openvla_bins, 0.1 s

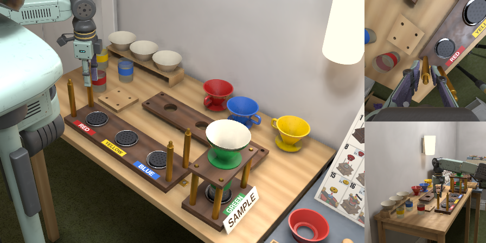R -296 -138 1381, -6 78 63, -8 62 -78, 26. Base. Camera 906, 6 -78 -62

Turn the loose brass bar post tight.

128 128 128 128 127 127 56 128 128 128
